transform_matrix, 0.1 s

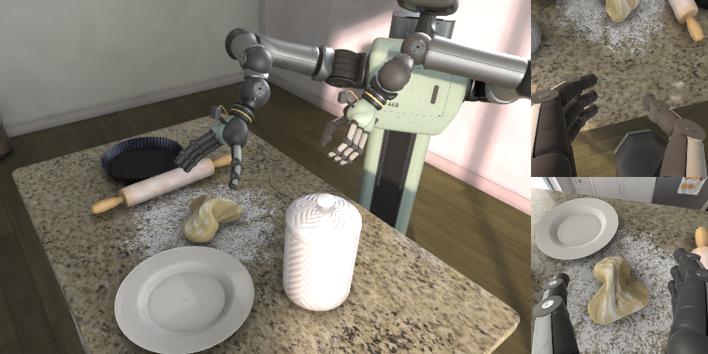R 697 -471 135, 76 -26 -59, -32 -95 1, 126, tips 0 -76 144, 23 74 147, 0 74 146, -23 73 147. L 512 -207 141, 37 -53 -76, -82 -57 0, 58, tips 0 39 145, 23 -36 147, 0 -36 147, -23 -36 147. Camera 1489 -129 686, -81 -21 -55, -26 97 2
right matrix: 0.560 -0.324 0.763 0.697 -0.187 -0.946 -0.265 -0.471 0.807 0.006 -0.590 0.135; gripper: 0.126; thumb: 0.000 -0.076 0.144; index: 0.023 0.074 0.147; middle: 0.000 0.074 0.146; ring: -0.023 0.073 0.147
left matrix: 0.433 -0.823 0.368 0.512 -0.629 -0.569 -0.531 -0.207 0.646 -0.002 -0.763 0.141; gripper: 0.058; thumb: 0.000 0.039 0.145; index: 0.023 -0.036 0.147; middle: 0.000 -0.036 0.147; ring: -0.023 -0.036 0.147

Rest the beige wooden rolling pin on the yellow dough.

right matrix: 0.569 -0.338 0.749 0.695 -0.205 -0.941 -0.269 -0.471 0.796 0.000 -0.605 0.141; thumb: 0.000 -0.076 0.145; ring: -0.023 0.074 0.147
left matrix: 0.433 -0.823 0.368 0.512 -0.629 -0.569 -0.530 -0.207 0.646 -0.002 -0.764 0.141; index: 0.023 -0.037 0.147; middle: 0.000 -0.037 0.147; ring: -0.023 -0.037 0.147
